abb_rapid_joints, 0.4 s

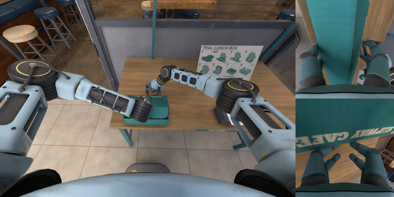R joints 74 16 -97 55 102 -53 -56, 587 -20 855, 9 42 -90, 0 91 42, 22, tips 18 -19 131, 19 19 131, -19 19 131, -19 -19 131. L joints 90 20 -115 119 44 -77 -70, 433 21 912, 54 -1 -84, 84 -2 54, 112, tips 19 65 132, 19 -64 132, -19 -64 131, -19 65 131. Torso joints 741. Base. Head 0 54. Camera 128 0 1430, 58 0 -81, 0 -100 0
T_ROB_R: MoveAbsJ [74.4,15.6,-97.4,55.3,102.5,-52.7,-56.3], vmax, fine, tool0;
T_ROB_R: g_MoveTo 22.0;
T_ROB_R: Set_thumb [18.3,-19.1,131.0];
T_ROB_R: Set_index [18.6,19.1,131.0];
T_ROB_R: Set_middle [-18.6,19.2,130.8];
T_ROB_R: Set_ring [-18.6,-19.0,131.3];
T_ROB_L: MoveAbsJ [89.9,19.6,-115.0,118.5,43.8,-77.2,-69.6], vmax, fine, tool0;
T_ROB_L: g_MoveTo 111.7;
T_ROB_L: Set_thumb [19.0,64.6,131.6];
T_ROB_L: Set_index [18.6,-64.0,131.7];
T_ROB_L: Set_middle [-18.6,-64.2,131.5];
T_ROB_L: Set_ring [-18.6,65.1,131.3];
Set_torso [740.5];
Set_base [0.0,0.0,0.0];
Set_head [0.0,54.3];

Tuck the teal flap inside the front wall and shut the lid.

T_ROB_R: MoveAbsJ [74.4,15.8,-97.6,55.9,102.2,-52.3,-55.4], vmax, fine, tool0;
T_ROB_R: g_MoveTo 21.9;
T_ROB_R: Set_thumb [18.6,-18.3,130.8];
T_ROB_R: Set_index [18.6,19.8,131.1];
T_ROB_R: Set_middle [-18.6,19.3,130.8];
T_ROB_R: Set_ring [-18.6,-19.4,131.0];
T_ROB_L: MoveAbsJ [90.3,20.4,-113.8,114.6,48.6,-73.4,-75.6], vmax, fine, tool0;
T_ROB_L: g_MoveTo 96.1;
T_ROB_L: Set_thumb [19.0,56.5,132.8];
T_ROB_L: Set_index [18.6,-55.3,133.8];
T_ROB_L: Set_middle [-18.6,-54.4,133.7];
T_ROB_L: Set_ring [-18.6,53.1,133.7];
